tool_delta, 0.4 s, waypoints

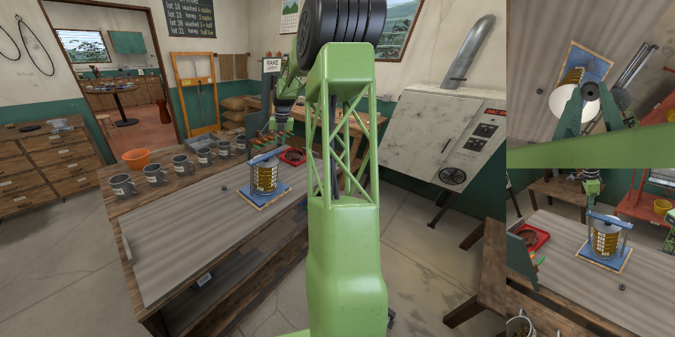R 134 407 846, 0 100 0, 99 0 -14, 27. Base. Head -10 33. Camera 681, 0 55 84, 100 0 0

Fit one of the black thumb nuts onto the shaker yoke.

R499499503500500500474 B500500500
